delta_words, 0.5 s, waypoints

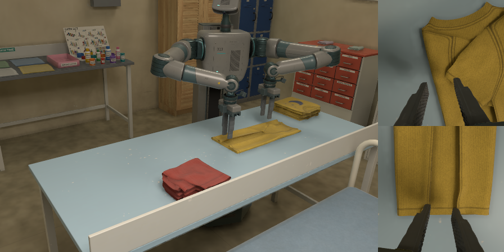R 209 721 1610, 0 100 0, 45 0 -89, 38. L 450 711 1867, 0 100 0, 49 0 -87, 46. Base. Camera 779, 1 39 92, 100 -3 0

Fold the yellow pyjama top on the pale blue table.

R left 23 up 33 away 39 cw 38 open 4 L left 9 up 48 near 159 cw 27 close 3 B500500500
